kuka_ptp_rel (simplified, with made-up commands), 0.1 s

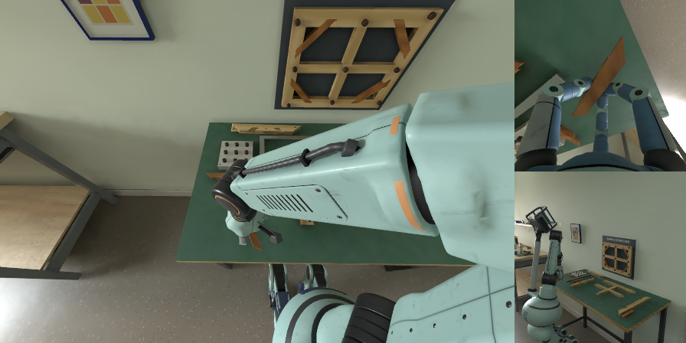R joints -51 -1 133 -13 42 -54, 190 242 48, 1 0 -100, -41 91 0, 14, tips 0 -22 147, 7 9 143, -8 9 143. Torso joints 183. Base. Camera 49 211 560, 55 1 -83, 1 -100 0

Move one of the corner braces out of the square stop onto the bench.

PTP_REL {A1 0.23, A2 0.94, A3 0.57, A4 -0.40, A5 -1.53, A6 0.30}
GRIP(0.0)
